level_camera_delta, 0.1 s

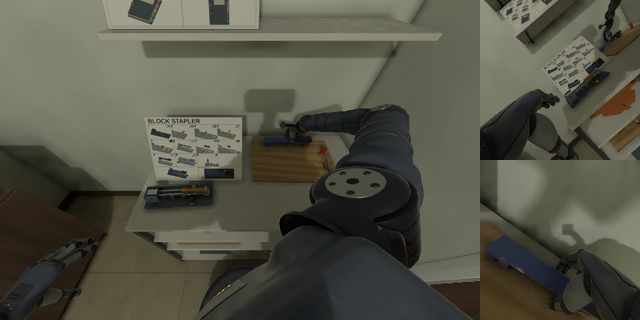R 284 624 686, 0 100 0, 3 0 100, 52, tips 15 13 124, 24 80 125, 6 80 125, -10 40 66, -21 39 60. L -414 511 61, 7 91 42, -15 42 -89, 96, tips 15 12 123, 21 -106 124, 4 -106 125, -13 -107 122, -28 -104 102. Base. Head -41 49. Camera 1468, 0 76 65, 100 0 0

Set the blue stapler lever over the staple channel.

R500500500500500500498t500503500i500498500m500498500r500500500l500500500 L500500500 B500500500
